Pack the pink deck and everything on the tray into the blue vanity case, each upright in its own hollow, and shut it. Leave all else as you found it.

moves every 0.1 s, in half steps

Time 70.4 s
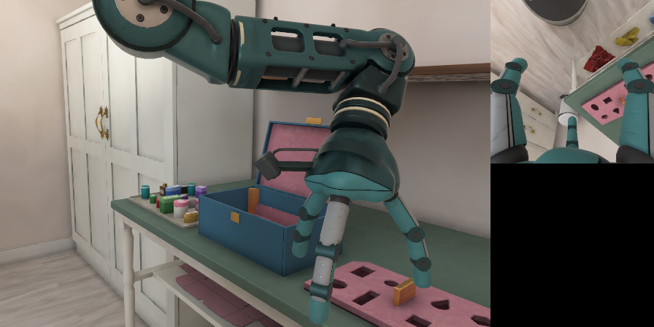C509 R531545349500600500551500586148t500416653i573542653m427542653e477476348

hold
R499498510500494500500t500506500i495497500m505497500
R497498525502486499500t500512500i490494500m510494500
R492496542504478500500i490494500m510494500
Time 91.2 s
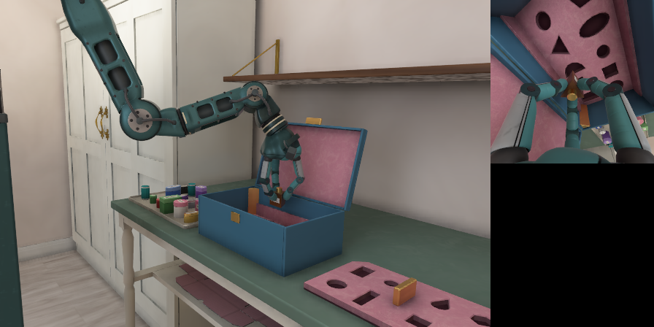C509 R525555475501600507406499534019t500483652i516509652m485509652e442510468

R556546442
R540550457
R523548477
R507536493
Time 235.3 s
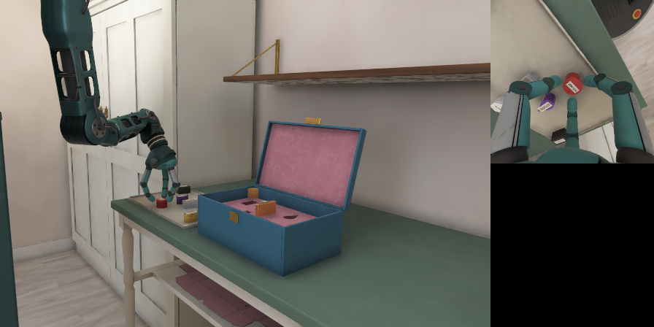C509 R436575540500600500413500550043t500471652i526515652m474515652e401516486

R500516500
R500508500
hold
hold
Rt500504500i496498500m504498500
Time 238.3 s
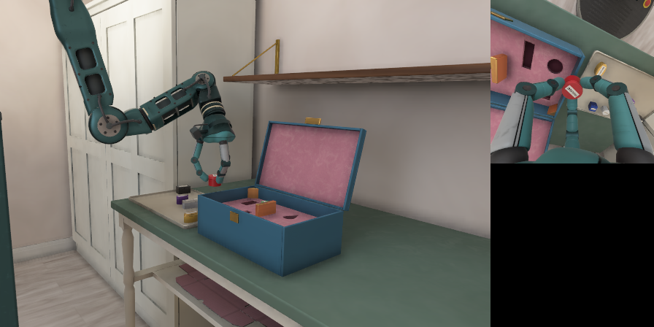C509 R484548491499600500447499585029t500477652i520512652m480511652e417515484

R551540449498510499500
R529548472
R511540491
R501520498
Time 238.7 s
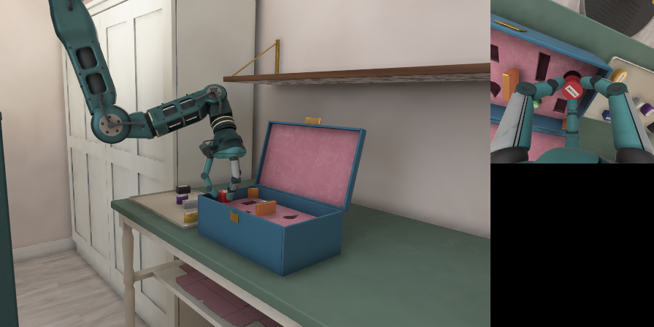C509 R490557485500600500450500586029t500477652i520512652m480511652e419514482

hold
R502500501
hold
R502502501
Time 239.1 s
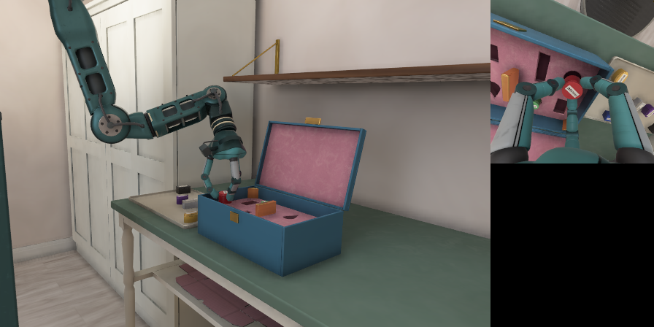C509 R490557485500600500450500586029t500477652i520512652m480511652e419514482

R500508500497500500500
R500512500
R502512501497500500500
R500510500
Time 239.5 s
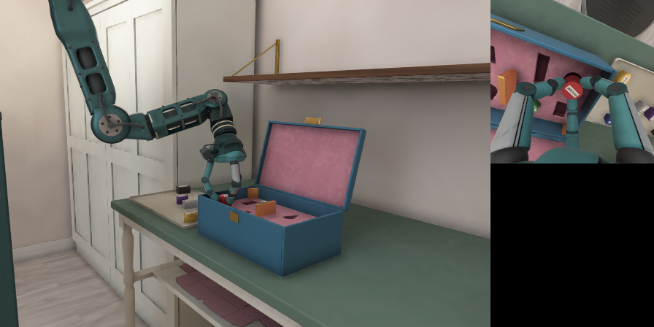C509 R490559485500600498450502586029t500477652i520512652m480511652e419514483

R500508500
R500508500
R500510500
R500510500
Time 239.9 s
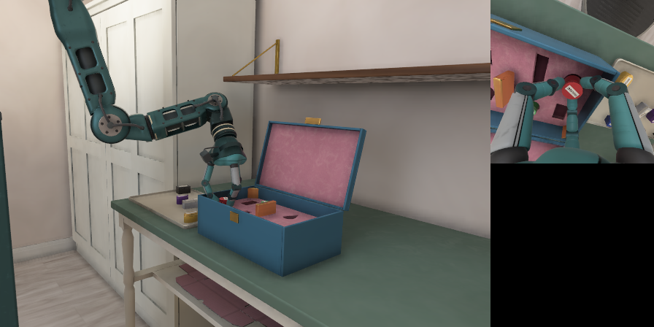C509 R490561485500600498450502586029t500477652i520512652m480511652e419514483

R500510500
R500508500
hold
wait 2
Rt500504498i495497498m505497498
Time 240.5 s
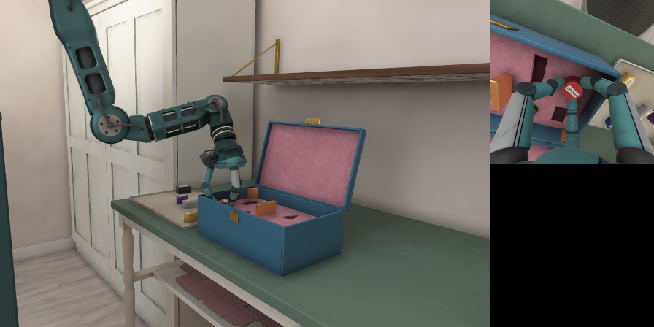C509 R490563486500600498450502586029t500477652i520512652m480511652e419514483

R500500500t500501500i499500500m501500500
Rt500499500i501500500m499500500
R500494500t500498500i501501500m499501500
R499480502t500498500i502501500m498501500
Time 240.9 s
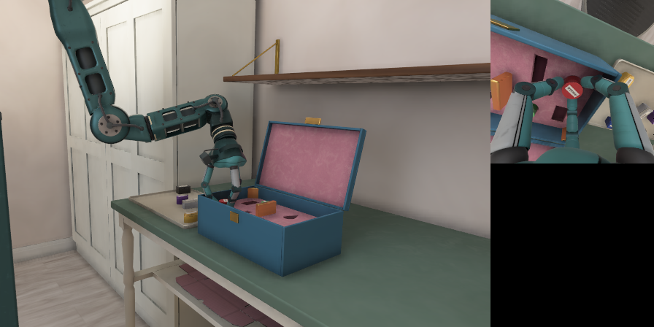C509 R490562485500600498450502586033t500475653i522513652m479512652e419514483

R496466507t500497500i502501500m498501500
R486452525
R475444545m498501500
R463456568503498500500
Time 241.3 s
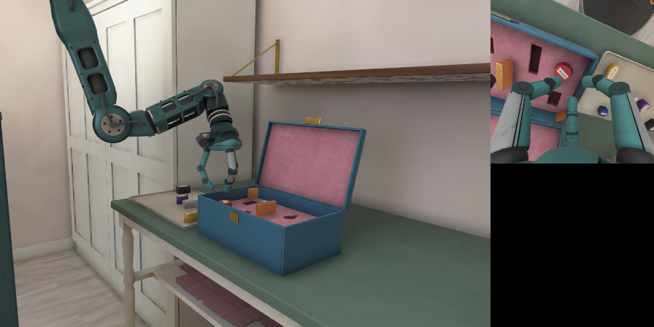C509 R486551492501600498450502586038t500472653i523514653m477513652e419514484

R453476586504496498500i501501500
R448498595504496498500
R448516595504496498500
R449526593505496497500t500499500
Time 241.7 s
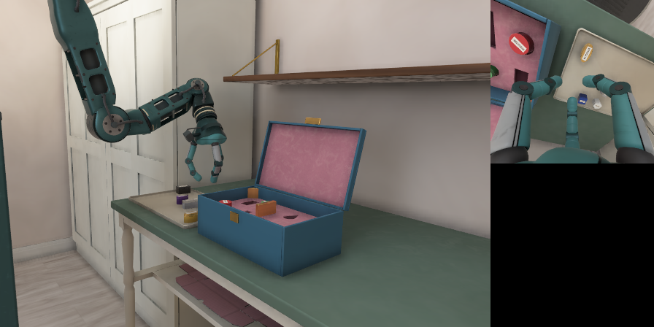C509 R475552513503600501447501585039t500472653i524514653m476514652e415514488

R451528592505496497500
R451530592505496497500
R451532592505496497500
R453540586
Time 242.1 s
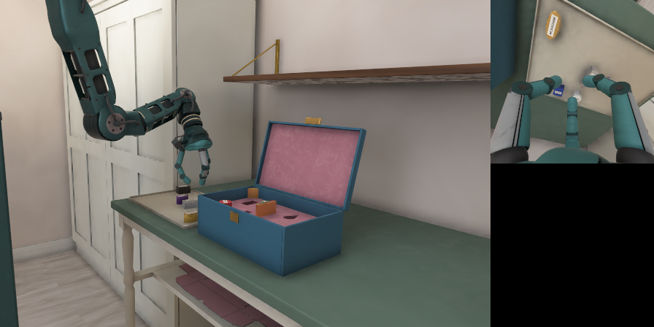C509 R465559533506600504445500583040t500472653i524514653m476514652e412514493

R459546576503498500500
R474552549
R488552524
R496532507503500500500
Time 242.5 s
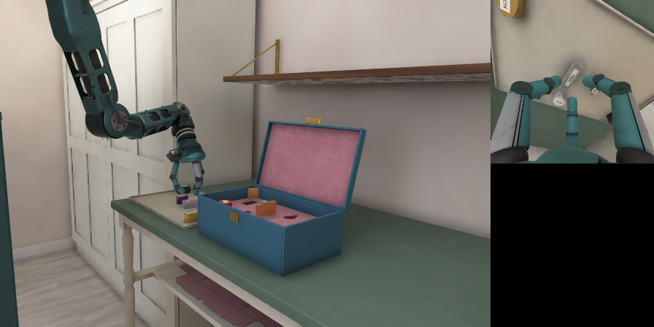C509 R460569542506600504444500583040t500472653i524514653m476514652e412513498

R499510502
hold
hold
Rt500499500i497498501m503498501
hold
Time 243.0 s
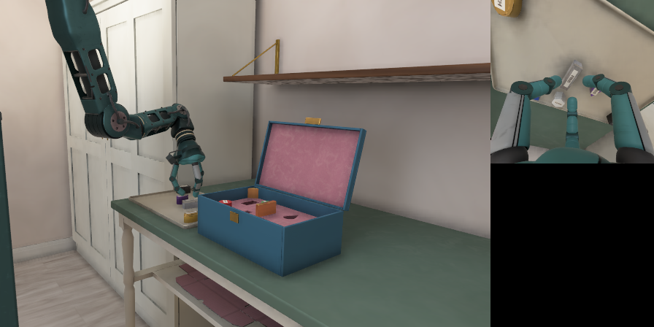C509 R459570542506600505444499583040t500471653i524514653m476514652e411513498

Ri497498500m503498500
Ri496498499m504498499
hold
hold
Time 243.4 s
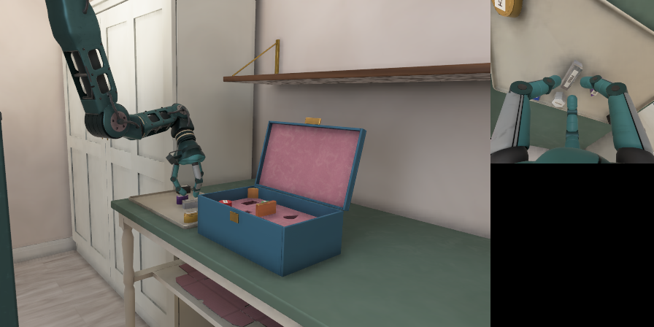C509 R459570542506600505444499583033t500471653i520511653m481511652e411513498

hold
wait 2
R502508501498498499500
R503518503
R503524503
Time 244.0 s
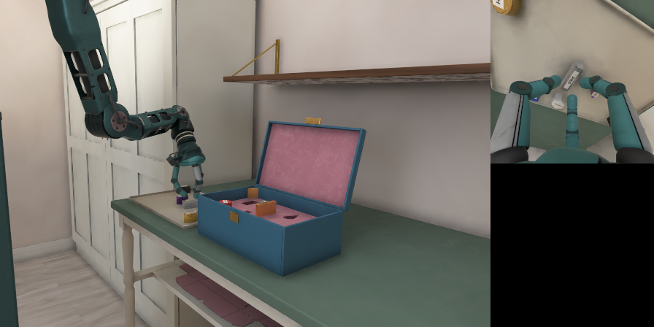C509 R460572542507600504443500582032t500471653i519511652m481511652e411513498

R502526501
R500524500
R500518500
hold
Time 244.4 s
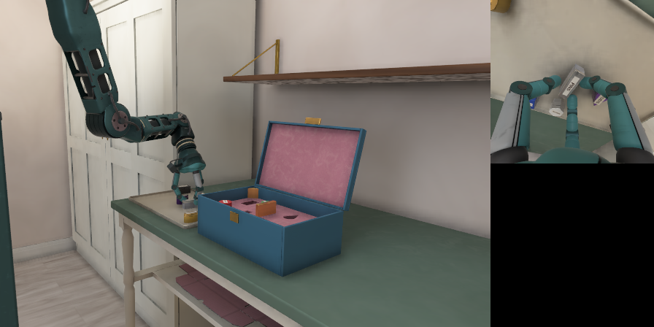C509 R460577543507600505443500582032t500471653i519511652m481511652e412513498

R500502500
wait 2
Rt500504502
hold
Rt500505501
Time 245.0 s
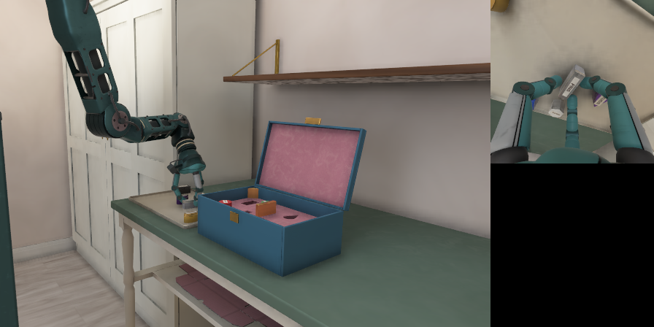C509 R460577543507600505443500582031t500473654i519511652m481511652e412513498

Rt500508499
Rt500509498
Rt500508498
Rt500507498
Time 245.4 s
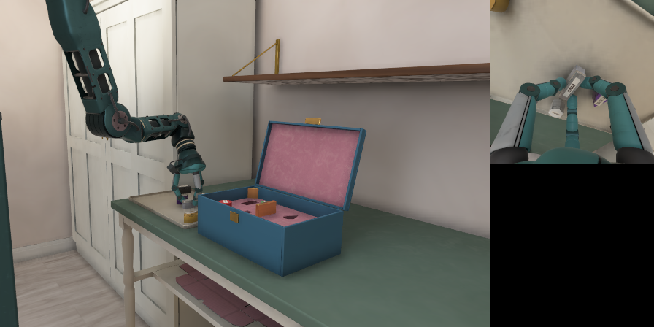C509 R460577543507600505443500582026t500480653i519511653m481511652e412513498

Rt500509497i498499500
Rt500510497
Rt500510497i497498500
Rt500511496i496498499m502499500
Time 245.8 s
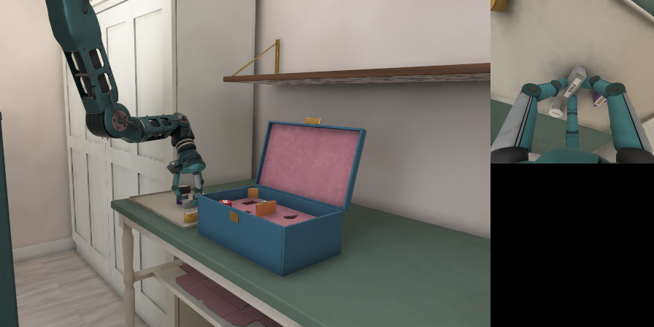C509 R460577543507600505443500582025t500482653i520511653m481511653e412513498

Rt500512495i495497498
R500498500t500513494m503498500
R501482498
R502464494
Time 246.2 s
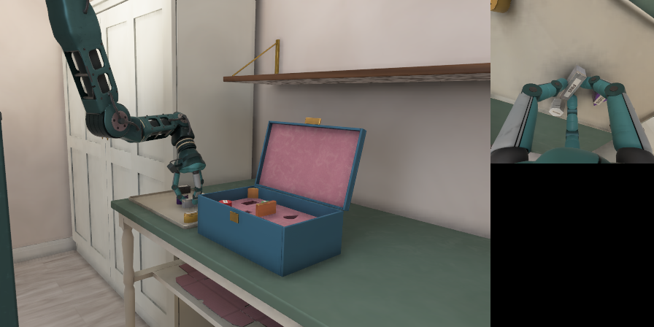C509 R460575542507600504443500582025t500482654i519511653m481511653e412513498

R511448481
R521440463
R534442442500498500500
R544450427
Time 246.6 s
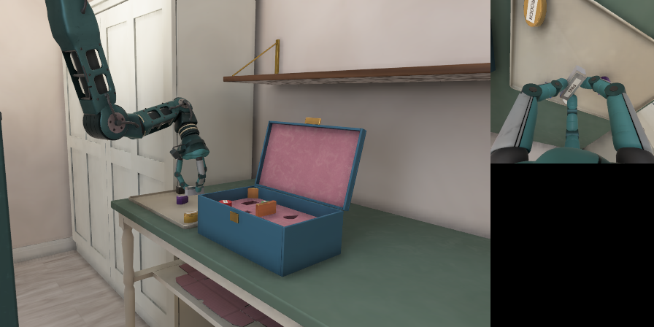C509 R464563535507600505443500582025t500482654i519511653m481511654e411514494

R547456420498496499500
R547456420498496499500
R547456420498496499500
R547458420500496500500
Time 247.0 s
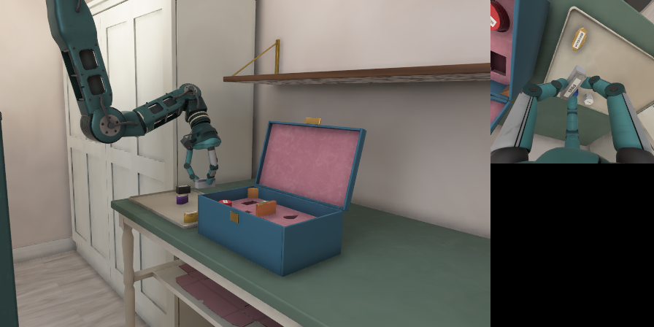C509 R475554517507600505441500580025t500482654i519511653m481511654e412515488

R549460418500496500500
R552464418498496499500
R551476415498496499500
R551490415498496499500
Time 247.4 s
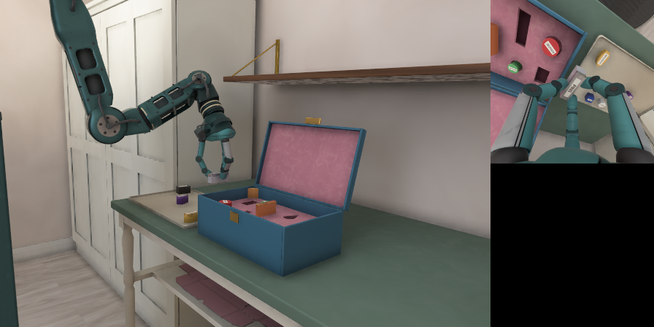C509 R486546499507600506438500578025t500482654i519511653m481511654e416515484

R551502412498496499500
R551512412498496499500
R546524421
R539534436
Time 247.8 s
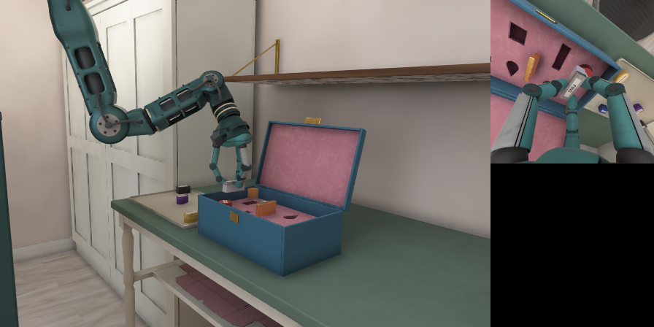C509 R497549481507600505436500577025t500482654i519511653m481511654e420514480

R525542461
R511542481
R502526494
R500508500
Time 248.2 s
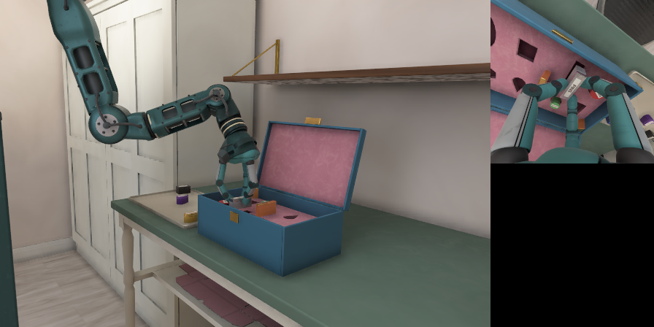C509 R500557475507600505436500577025t500482654i519511653m481511654e421514478

R499500502500498500500
hold
hold
R502504501503502500500
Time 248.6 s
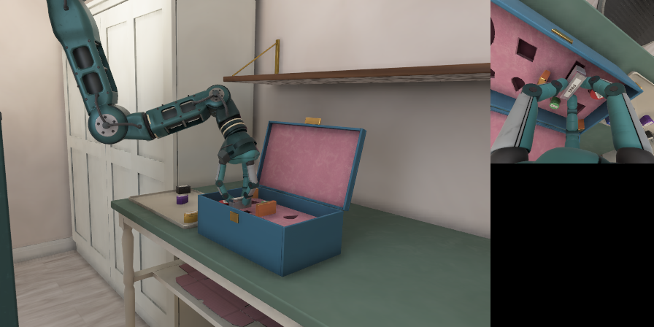C509 R500557475507600505435500576025t500482654i519511653m481511654e421514478

R503510500506502502500
R501510498
R500508500503500500500
R500508500
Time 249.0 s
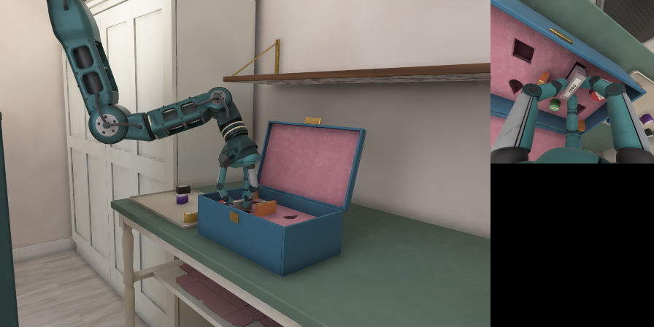C509 R500559475506599508436497577025t500482654i519511653m481511654e421514478

R500506500
R500504500
R500506500
R500508500
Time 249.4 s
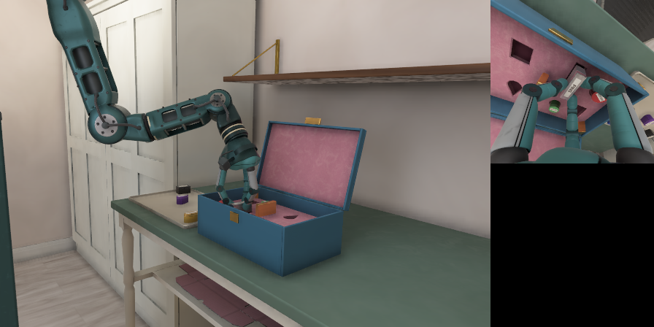C509 R500560475506599509436497577025t500482654i519511653m481511654e421514478

R500508500
R498508499
R500508500
hold
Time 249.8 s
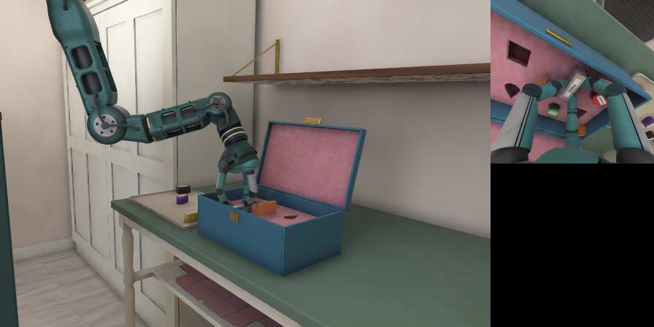C509 R500562475506599509436497577025t500482653i519511653m481511654e420514478

hold
R500500500
hold
Rt500496499i504502500m496502500
Ri504502499m496502499
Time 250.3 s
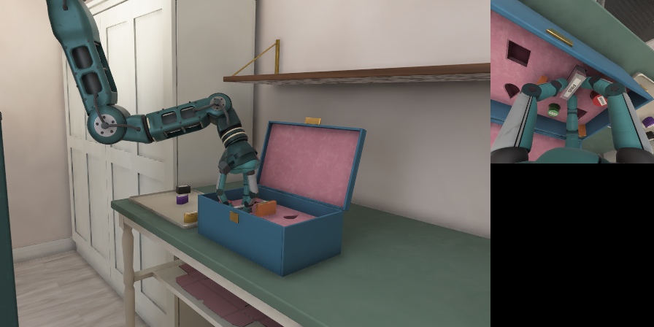C509 R500562475506599509436497577026t500482653i519511653m480511654e420514478

Rt500496499
Rt500496498i504502499m496502499
Rt500493500i505503500m495503500
Rt500496500
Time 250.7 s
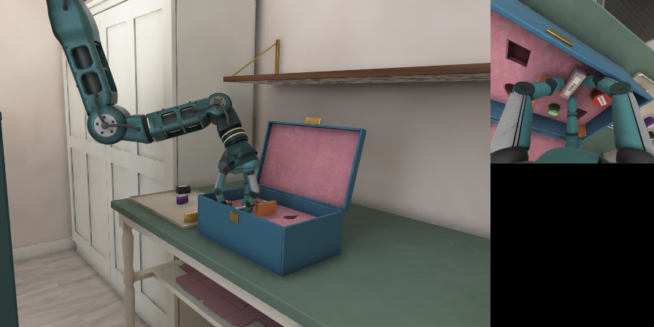C509 R500562475506599509436497577039t500474652i525514652m475515653e420514478

Rt500498501
Ri502501501
Ri503502501
Ri504502502
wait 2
R496482502i503502500
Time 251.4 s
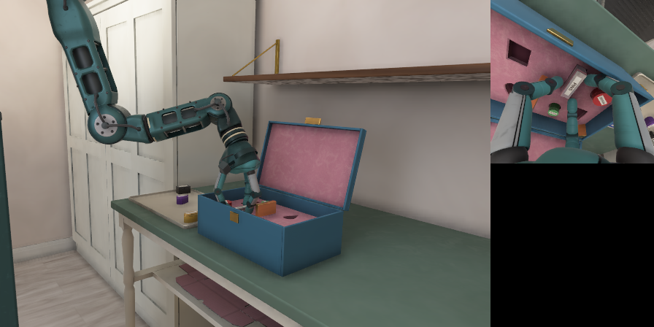C509 R500562475506599509436497577043t500474653i527516654m473516653e421514478

R494464508
R482450527500498500500i500500499
R467448548499494502500t500501500i498499499
R453462570499490502500
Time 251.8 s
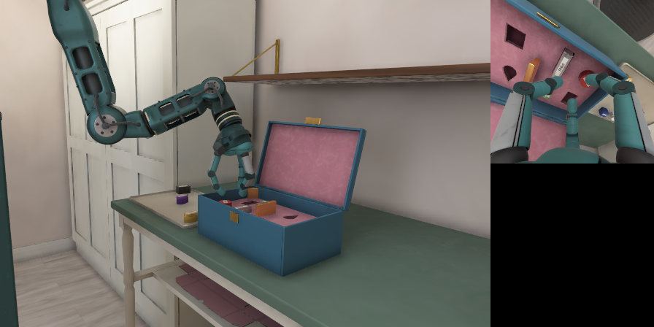C509 R495551482506600508434498575043t500474653i528516653m473516653e419514479

R443478585497486503500
R437490593496482502500
R437498593496482502500
R438508592497480503500
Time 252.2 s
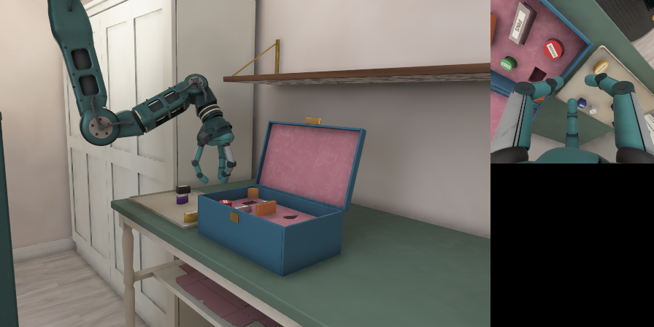C509 R483549500504600505426500567042t500475653i528516653m473516653e412516482

R439514590497478503500
R439520590497478503500
R439522590497478503500
R439524593497478503500
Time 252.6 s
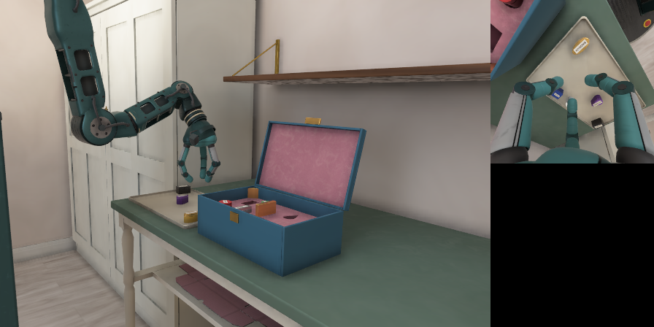C509 R468554522502600503415500553042t500475653i528516652m473516653e407516485

R441524591497480503500
R439524590497482503500
R439526590497484503500
R443532585499486502500
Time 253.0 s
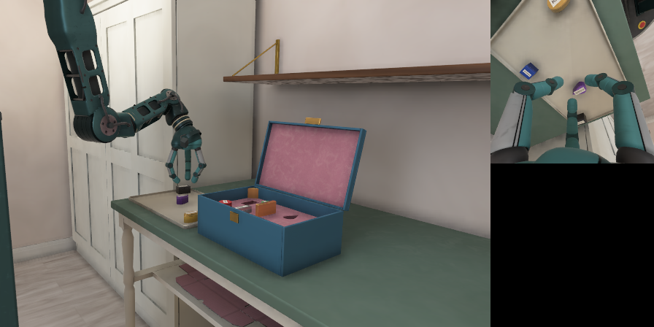C509 R455560541500600500409501541042t500475653i528516652m473516653e407515491

R449542575500490503500
R467550551502494501500
R484550525
R495532506
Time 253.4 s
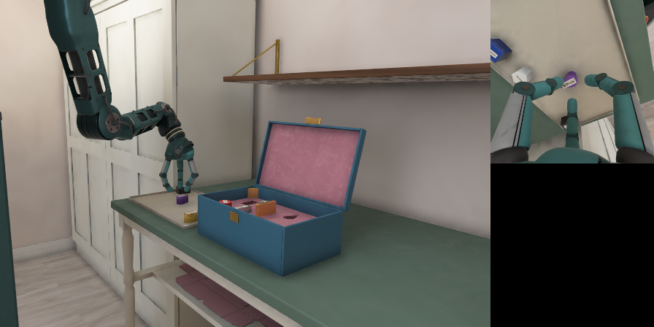C509 R448570551500600499407500538042t500475653i528516652m473516653e407514496

R500512500502500501500
hold
hold
R502508501500498500500i498499500m503498500
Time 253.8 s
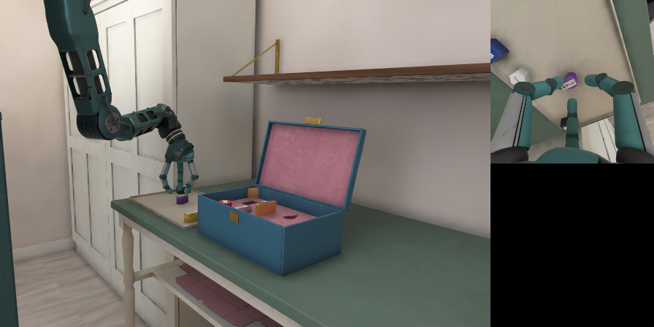C509 R449571551500600500407500537042t500475653i528516652m473516653e407514496

R503518503i496497500m505497500
R502522501500498500500
R500524500i498499500m501499500
R500522500i497499500m501499500
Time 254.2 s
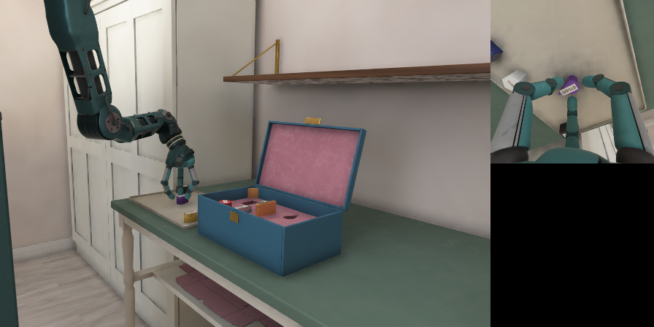C509 R449575551500600500407500536036t500475653i524514652m477513653e407514497

R500516500
R500508500
hold
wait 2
R500500500t500505500i496497500m505497500
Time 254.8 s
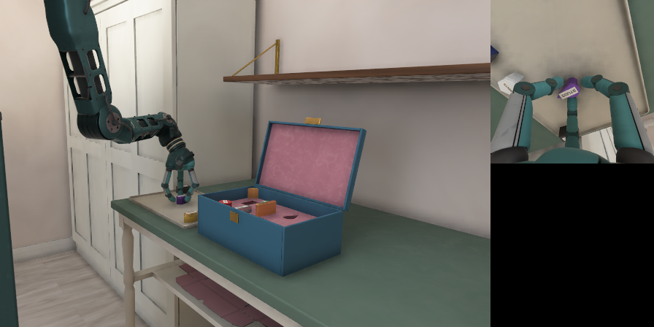C509 R449577551500600500407500536034t500475653i522513652m478513653e407514497

hold
Rt500505500i496497500m505497500
Rt500505500i495497500m505497500
Rt500505500m505497500
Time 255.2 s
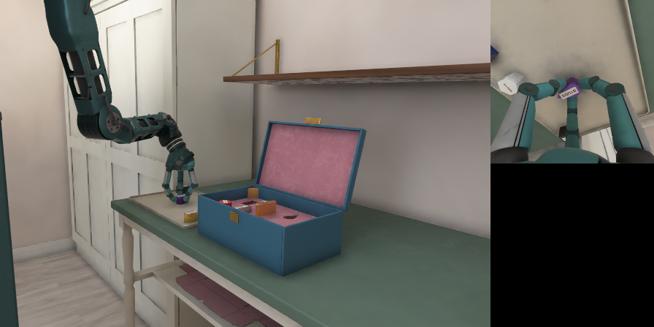C509 R449577551500600500407500536024t500480653i518510653m482510653e407514497

Rt500501500i498499500m501499500
Rt500504498i495497498m506497497
Rt500507496i491495495m510494494
Rt500510495i488493493m513493493
